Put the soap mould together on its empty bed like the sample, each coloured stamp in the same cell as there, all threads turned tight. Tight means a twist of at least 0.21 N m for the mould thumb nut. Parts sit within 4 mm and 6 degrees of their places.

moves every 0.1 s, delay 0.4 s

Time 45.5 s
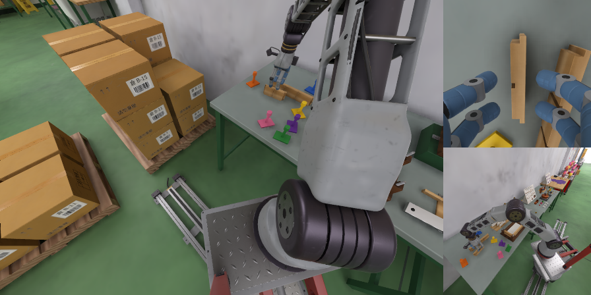C557 R569613420500600499558501581038t518473647i518527647m482527647r482473647e556503339

R499515500t500506500i500495500m500494500r500505500
R500519500
R500517500t500506500i500495500m500494500r500505500
R500511500t500506500i500495500m500494500r500505500
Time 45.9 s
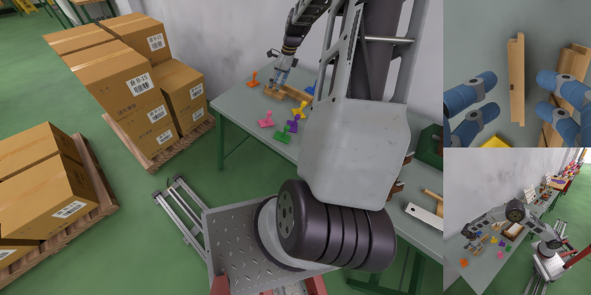C557 R570616420499600500559501581038t518473647i518527647m482527647r482473647e557504340

Rt500506500i500495500m500494500r500505500
Rt500506500i500495500m500494500r500505500
Rt500506500i500495500m500494500r500505500
Rt500503500i500495500m500494500r500505500
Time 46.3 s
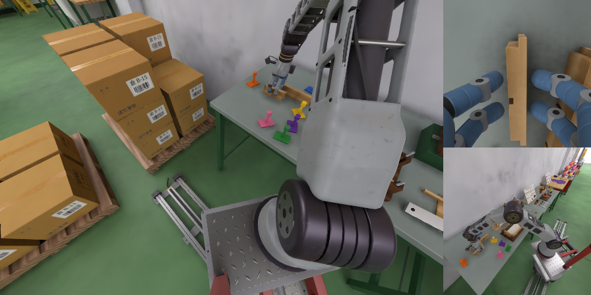C557 R569622420499600499558501581026t518480647i518522647m482521647r482478647e557507342

Rt500500499i500499500m500500499r500505500
Rt500505498i500494498m500493497r500506498
Rt500510496i500488495m500487494r500512495
R500499500t500514494i500482492m500481492r500516492
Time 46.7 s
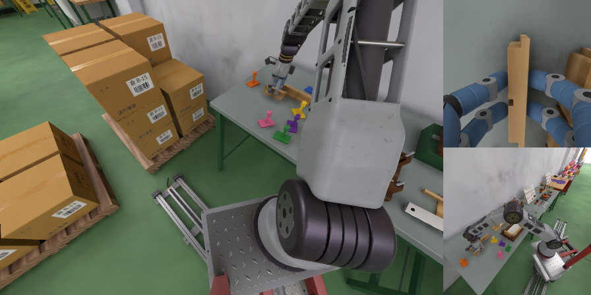C557 R569622420499600500558501581016t518486647i518517647m482515647r482483647e557507343

R500493499500501500500
R502486497t500512495i500483493
R507476490500504500500
R513468481500508500500r500515494
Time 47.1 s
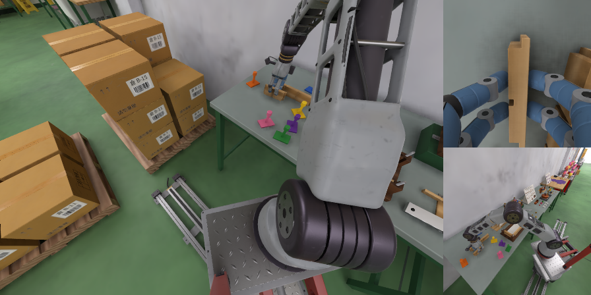C557 R569622420499600499558501581013t518487647i518516647m482515647r482486647e557507343

R520465470500512500500
R526468462500516500500
R530472457500518500500
R531476455499519500500
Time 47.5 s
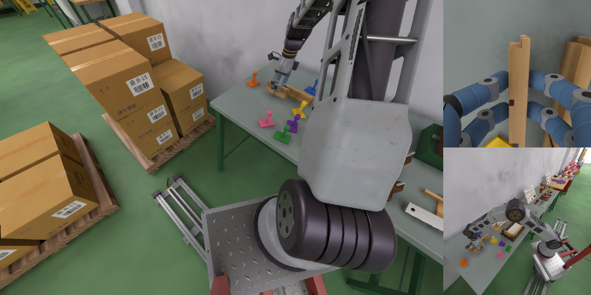C557 R572613416500600500564500577013t519487646i518516646m482514647r482486646e558500336

R532480453499519500500
R532482452499519500500
R533484452499520500500
R533487452499520500500
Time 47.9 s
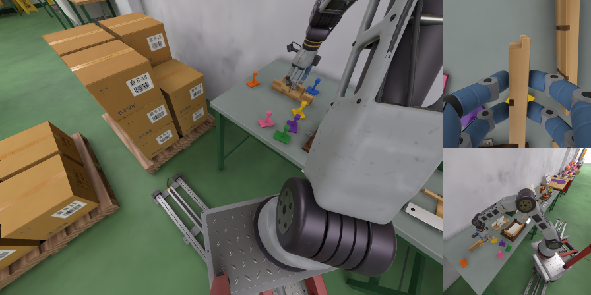C557 R583601400499600501579500561013t519487646i518516646m482514647r482486646e561490325

R534489452500520500500
R534490451500520499500
R534491451499520499500
R533493451499521500500
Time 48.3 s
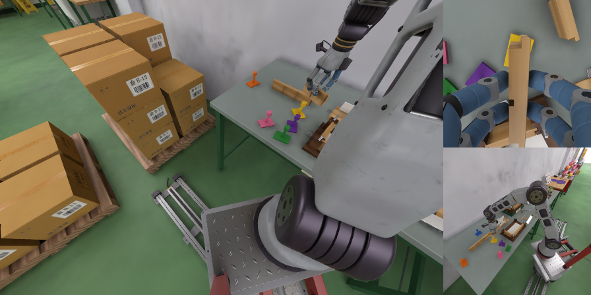C557 R599593377499600500595501531013t519487646i518516646m482514647r482486646e565478305

R534495451499521500500
R534496450499520500500
R534499451499520500500
R534500451500520499500
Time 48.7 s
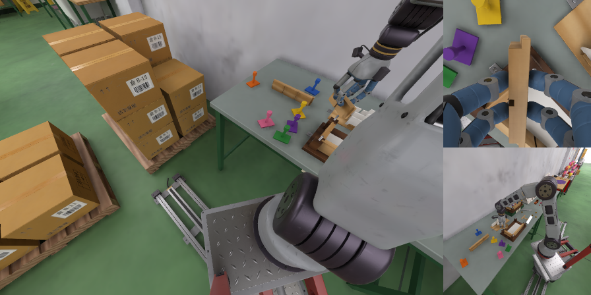C557 R612590358500600500600500505013t519487646i518516646m482514647r482486646e567474295

R534503451500520499500
R534505451499521500500
R533510452499520500500
R532515454499519499500
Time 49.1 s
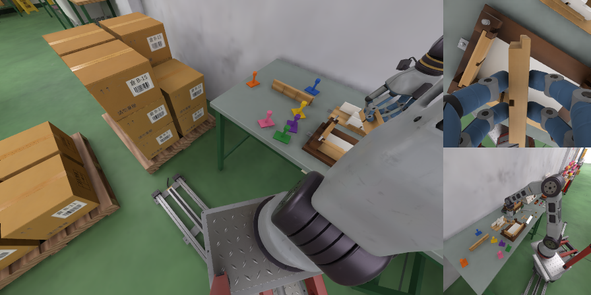C557 R627589337499600500597501474013t519487646i518516646m482514647r482486646e570472285

R526521461499516499500
R520525471499512500500
R512522484500507500500
R505516493
